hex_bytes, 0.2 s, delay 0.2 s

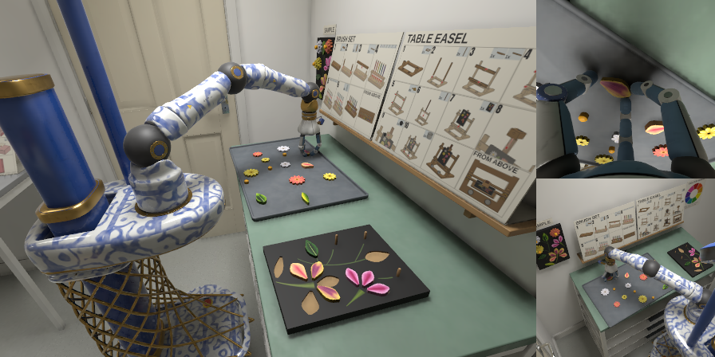R 147 448 1017, -1 100 0, 26 0 -97, 42, tips 0 -52 147, 15 9 146, -15 9 147. Base. Camera 470, -3 49 87, 100 6 0

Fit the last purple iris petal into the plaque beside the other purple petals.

800800800800800800BA48008368007F57F38008107F07FE800800800
